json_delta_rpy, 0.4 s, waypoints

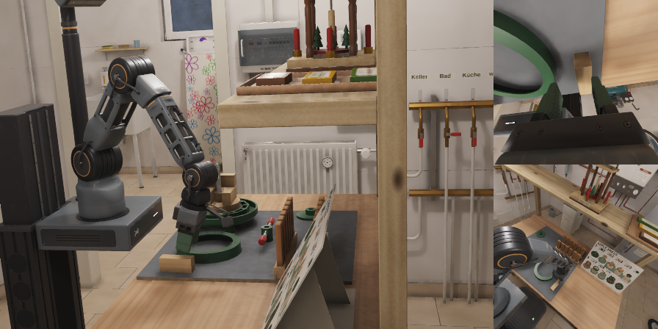R 376 -185 86, -27 1 -96, -3 -100 0, 50. Base. Camera 875 -1728 657, -20 95 -22, 98 19 -6

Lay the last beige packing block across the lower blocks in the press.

{"arm": {"position": {"x": 0.0, "y": -10.2, "z": -4.0}, "rotation": {"roll": 0.0, "pitch": -0.6, "yaw": -1.9}}, "base": {"forward": -0.1, "left": 0.0, "turn_left": 0.0}}
